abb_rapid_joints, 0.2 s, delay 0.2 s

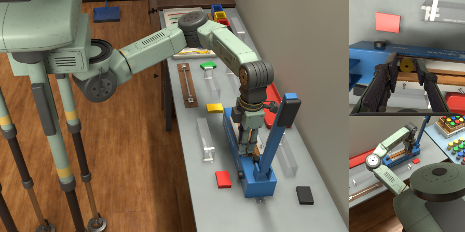R joints -25 104 80 102 74 97 -84, 657 -226 102, 0 0 -100, -9 100 0, 32. Torso joints 585. Base. Camera 354 -1019 921, 9 75 -66, 99 -11 1
MoveAbsJ [-25.4,103.7,79.6,102.2,74.3,96.9,-84.3], vmax, fine, tool0;
g_MoveTo 32.0;
Set_torso [584.9];
Set_base [0.0,0.0,0.0];

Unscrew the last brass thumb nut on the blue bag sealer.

MoveAbsJ [-24.9,101.7,78.1,102.1,75.8,98.9,-28.2], vmax, fine, tool0;
Set_base [0.0,0.1,0.0];
